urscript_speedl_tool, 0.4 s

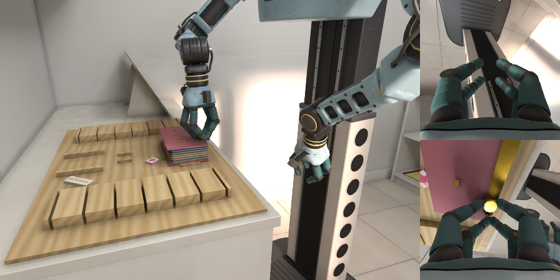R -27 263 764, 6 100 -5, 84 -2 54, 16, tips 18 -15 129, 19 17 130, -19 5 130, -19 -4 131. L 275 380 758, 11 88 45, -62 -29 72, 19, tips 19 18 131, 19 -18 131, -19 -18 131, -19 18 131. Base. Camera 1140, -1 34 94, 100 2 0

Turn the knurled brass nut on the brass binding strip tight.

speedl(in_tool([0.002, -0.009, 0.000, 0.03, -0.02, 0.47]), a=5) # right
rq_move(253) # right
set_thumb([0.000, 0.000, 0.000]) # right
set_index([0.000, 0.000, 0.000]) # right
set_middle([0.000, 0.000, 0.000]) # right
set_ring([0.000, 0.000, 0.000]) # right
speedl(in_tool([0.000, 0.000, 0.000, 0.00, 0.00, 0.00]), a=5) # left
rq_move(210) # left
set_thumb([0.000, 0.000, 0.000]) # left
set_index([0.000, 0.000, 0.000]) # left
set_middle([0.000, 0.000, 0.000]) # left
set_ring([0.000, 0.000, 0.000]) # left
set_base([0.000, 0.000, 0.000])
